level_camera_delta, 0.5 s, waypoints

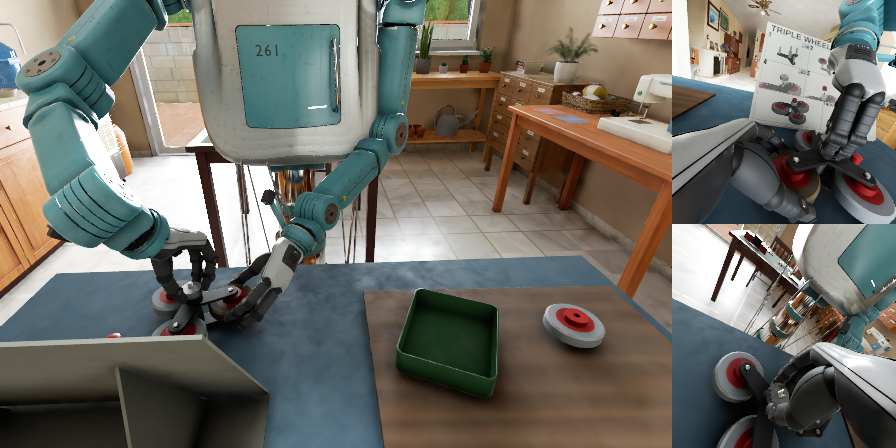R -233 363 453, 0 100 0, 40 -1 92, 23, tips 15 27 124, 24 66 126, 6 66 126. L -175 409 475, -80 57 -21, -25 0 97, 73, tips 16 1 126, 24 -86 126, 7 -88 125. Base. Camera 437, 0 48 88, 100 1 0

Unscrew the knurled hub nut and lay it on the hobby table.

R500500500500570500510t501494500i500507500m500506500 L500500500500500500485t500473500i499513499m499513499
